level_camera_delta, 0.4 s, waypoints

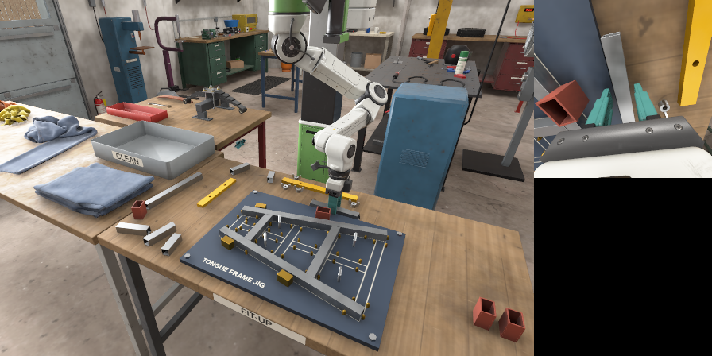R 229 628 883, 0 100 0, 48 0 88, 40. Base. Camera 658, -1 50 87, 100 1 0

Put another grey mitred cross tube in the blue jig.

R500502500500500500460 B500500500
